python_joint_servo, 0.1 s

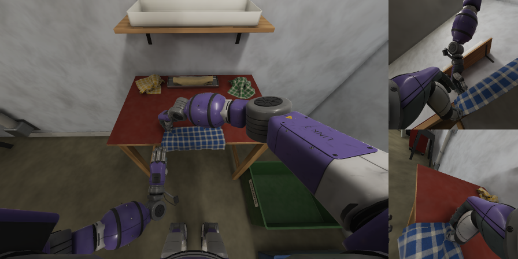R joints 78 2 -101 61 61 -33 21, 499 139 18, 0 0 -100, 62 78 0, 13, tips 15 30 124, 21 59 126, 4 57 125, -13 58 121. L joints 11 31 -66 79 -107 -78 136, 358 140 -1, 93 0 -37, -37 0 -93, 49, tips 15 -15 124, 21 -79 125, 4 -79 125, -13 -80 121. Torso joints 523. Base. Head 0 54. Camera 96 0 569, 58 0 -81, 0 -100 0
right.servo_j([1.353, 0.043, -1.764, 1.057, 1.062, -0.572, 0.360])
right.gripper.move(0.013)
right.move_thumb(0.015, 0.030, 0.124)
right.move_index(0.021, 0.059, 0.126)
right.move_middle(0.004, 0.057, 0.125)
right.move_ring(-0.013, 0.058, 0.121)
left.servo_j([0.186, 0.538, -1.150, 1.381, -1.866, -1.359, 2.381])
left.gripper.move(0.049)
left.move_thumb(0.015, -0.015, 0.124)
left.move_index(0.021, -0.079, 0.125)
left.move_middle(0.004, -0.079, 0.125)
left.move_ring(-0.013, -0.080, 0.121)
torso.move(0.523)
base.move(0.000, 0.000, 0.000)
head.move(-0.001, 0.949)

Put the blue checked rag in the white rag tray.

right.servo_j([1.352, 0.045, -1.764, 1.061, 1.057, -0.571, 0.365])
right.gripper.move(0.004)
right.move_thumb(0.015, 0.034, 0.124)
right.move_index(0.021, 0.053, 0.126)
right.move_middle(0.004, 0.052, 0.125)
right.move_ring(-0.013, 0.053, 0.121)
left.gripper.move(0.050)
left.move_index(0.021, -0.079, 0.126)
left.move_ring(-0.012, -0.080, 0.121)
head.move(-0.002, 0.947)
